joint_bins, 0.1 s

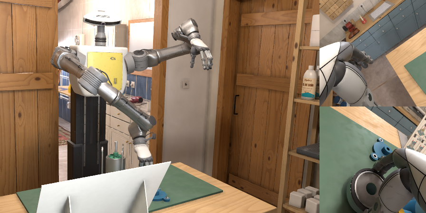R joints 80 17 -109 82 -136 66 -59, 585 3 40, 0 0 -100, 97 -25 0, 81, tips 11 3 134, 26 100 136, 7 100 135, -11 47 60. L joints 70 97 -41 136 87 -80 62, 522 341 553, 0 0 -100, -100 0 0, 104, tips 9 10 133, 25 -112 135, 7 -113 135, -11 -113 131. Torso joints 928. Base. Camera 1878 -829 626, -81 56 -16, 56 83 4

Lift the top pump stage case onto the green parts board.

127 127 128 126 127 127 128 163 128 128 128 128 128 128 128 128 128 128 128 128 128 128 128 128 128 128 128 255 128 128 128 128 128 128 128 128 128 128 128 128 128 128 128 128
